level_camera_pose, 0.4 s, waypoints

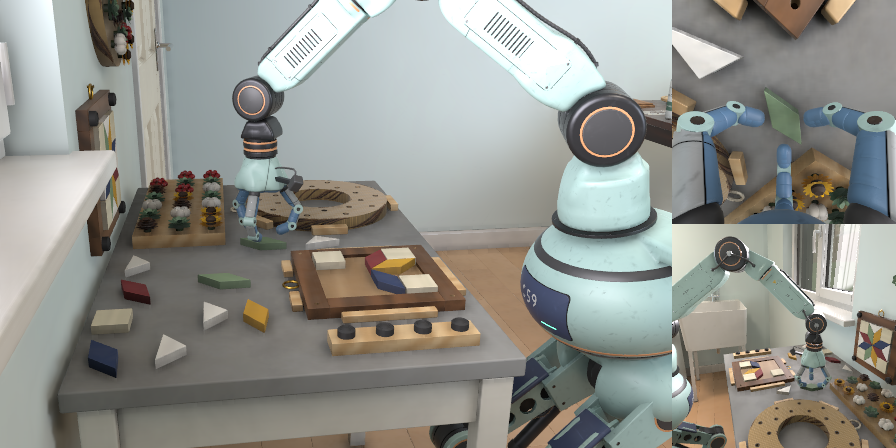R -128 421 1186, 1 100 0, -96 1 -29, 47, tips 0 -32 133, 28 16 132, -27 16 132. Base. Camera 443, 0 32 95, 100 -1 0
R468605547501600500404501471047t500500500i500500500m500500500 B500500500

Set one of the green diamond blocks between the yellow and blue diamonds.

R468609547501600500404501471047
